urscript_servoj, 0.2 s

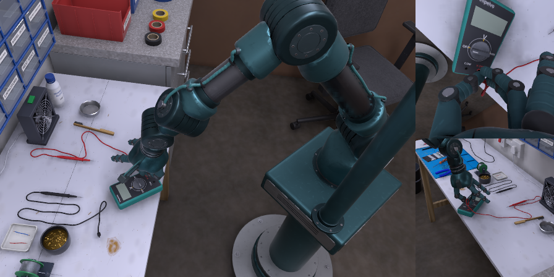R joints -63 38 106 15 28 40, 356 483 821, 26 0 -97, 93 25 25, 0, tips 0 -10 144, 35 87 141, 12 0 144, -12 8 147, -35 88 141. Camera -127 763 1654, 43 -46 -77, -64 -76 9
servoj([-1.0959, 0.6569, 1.8471, 0.2636, 0.4974, 0.7005])
rq_move(255)
set_thumb([0.000, -0.010, 0.144])
set_index([0.035, 0.087, 0.141])
set_middle([0.012, 0.000, 0.144])
set_ring([-0.012, 0.008, 0.147])
set_little([-0.035, 0.088, 0.141])

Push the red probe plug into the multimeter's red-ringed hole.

servoj([-1.0923, 0.6605, 1.8422, 0.2572, 0.5054, 0.7031])
set_thumb([0.000, -0.003, 0.141])
set_index([0.035, 0.088, 0.141])
set_middle([0.012, -0.002, 0.143])
set_ring([-0.012, -0.003, 0.142])
set_little([-0.035, 0.089, 0.141])
